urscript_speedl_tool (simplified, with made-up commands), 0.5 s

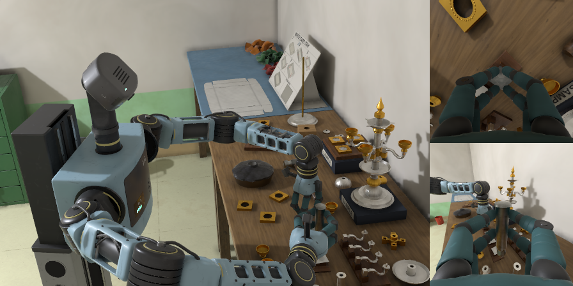R 203 733 1024, 40 0 92, 92 -2 -40, 15, tips 19 -14 131, 19 17 130, -19 16 130, -19 -15 130. L 227 922 1337, 0 100 0, 70 0 71, 3, tips 19 8 131, 19 -11 131, -19 -10 131, -19 11 131. Base. Camera 967, -3 45 89, 100 6 0

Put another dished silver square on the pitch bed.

right: speedl(in_tool([0.000, 0.000, 0.000, 0.00, 0.00, 0.00]), a=5)
right: rq_move(255)
right: set_thumb([0.000, 0.000, 0.000])
right: set_index([0.000, 0.000, 0.000])
right: set_middle([0.000, 0.000, 0.000])
right: set_ring([0.000, 0.000, 0.000])
left: speedl(in_tool([0.007, 0.002, -0.015, 0.00, 0.00, 0.01]), a=5)
left: rq_move(255)
left: set_thumb([0.000, 0.000, 0.000])
left: set_index([0.000, 0.000, 0.000])
left: set_middle([0.000, 0.000, 0.000])
left: set_ring([0.000, 0.000, 0.000])
set_base([0.000, 0.000, 0.000])
